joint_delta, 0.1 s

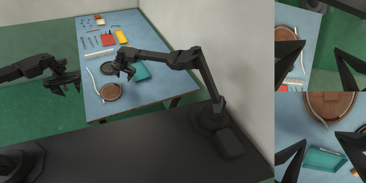R joints 48 39 63 -2 74 90, 425 -70 89, 6 3 -100, 66 75 6, 66. L joints 45 3 102 1 75 47, 313 208 176, -2 -1 -100, -4 100 -1, 66. Camera -136 -18 698, 58 -14 -80, -24 -97 0

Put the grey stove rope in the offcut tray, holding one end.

R500504495498500501462
